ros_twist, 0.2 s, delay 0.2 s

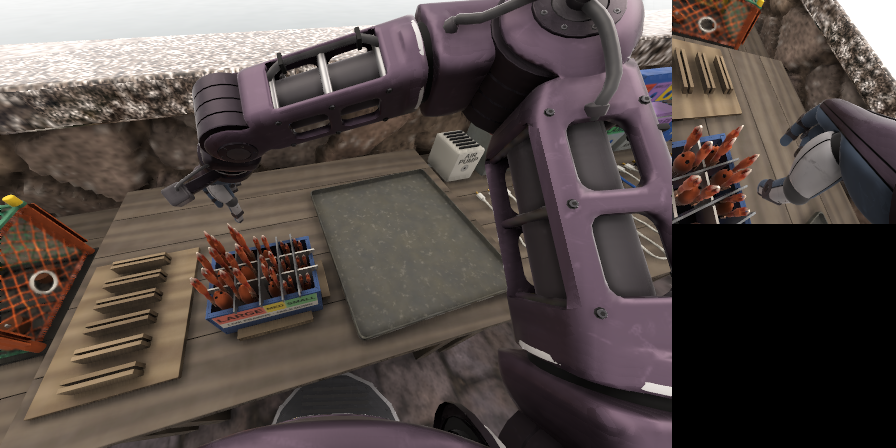R 399 176 238, 0 1 -100, 63 77 1, 27, tips 13 12 105, 13 66 105, 6 36 62, -8 34 55, -18 33 50. Base. Head -1 50. Camera 128 -3 516, 64 -2 -77, -3 -100 0

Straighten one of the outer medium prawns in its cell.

twist: {linear: {x: 0.002, y: 0.000, z: 0.001}, angular: {x: 0.00, y: 0.02, z: 0.04}}
gripper: {position: 0.025}
thumb: {thumb_x: 0.000, thumb_y: 0.011, thumb_z: 0.000}
index: {index_x: 0.001, index_y: -0.014, index_z: 0.000}
middle: {middle_x: 0.000, middle_y: 0.000, middle_z: 0.000}
ring: {ring_x: 0.000, ring_y: 0.000, ring_z: 0.000}
little: {little_x: 0.000, little_y: 0.000, little_z: 0.000}
cmd_vel: {linear: {x: 0.000, y: 0.000}, angular: {z: 0.00}}
head: {pan: 0.00, tilt: 0.00}
